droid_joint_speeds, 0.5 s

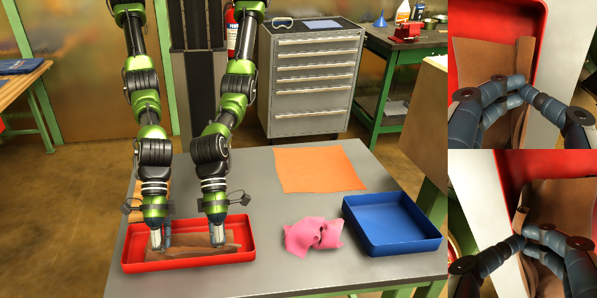R joints -17 47 43 -15 -44 -158, 801 -30 920, 14 2 -99, -99 -3 -14, 0, tips 0 -5 142, 12 7 144, -12 6 144. L joints -12 41 54 -19 -52 -154, 784 109 918, 11 2 -99, 98 15 11, 0, tips 0 5 142, 12 -6 145, -12 -5 144. Torso joints 658. Base. Camera 1353 162 1560, -84 -4 -54, -3 100 -4

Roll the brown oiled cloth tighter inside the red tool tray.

[0.00, 0.00, -0.08, -0.14, 0.27, 0.14, 1.00, 0.000, 0.000, 0.000, 0.000, 0.000, 0.000, 0.000, 0.000, 0.000, -0.01, -0.01, -0.05, -0.14, 0.21, 0.12, 1.00, 0.000, 0.000, 0.000, 0.000, 0.000, 0.000, 0.000, 0.000, 0.000, 0.000, 0.000, 0.000, 0.000]
